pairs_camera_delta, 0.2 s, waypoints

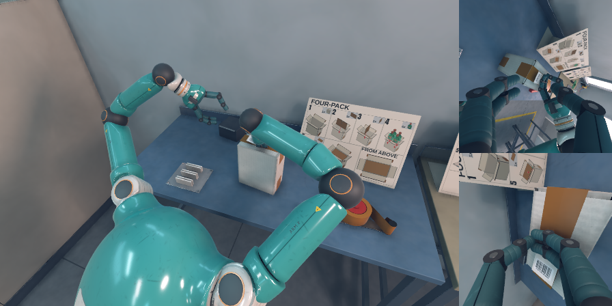R 138 -57 905, 32 16 93, -18 98 -11, 0, tips 0 -9 144, 12 1 145, -12 -1 142. L -40 -148 879, 75 46 48, 65 -63 -42, 50, tips 0 34 145, 12 -33 146, -12 -33 146. Base. Camera 1624, -5 -76 -64

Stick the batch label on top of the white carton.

R: position x=+1 y=+3 z=+4 rotation rx=-0.2 ry=+0.1 rz=-0.1 thumb thumb_x=+0 thumb_y=+1 thumb_z=+0 index index_x=+0 index_y=+2 index_z=+1 middle middle_x=+0 middle_y=+9 middle_z=+3 | L: position x=-5 y=-4 z=+0 rotation rx=+0.8 ry=-3.1 rz=-1.0 thumb thumb_x=+0 thumb_y=+0 thumb_z=+0 index index_x=+0 index_y=+0 index_z=+0 middle middle_x=+0 middle_y=+0 middle_z=+0 | base forward=+0 left=+0 turn_left=+0.0
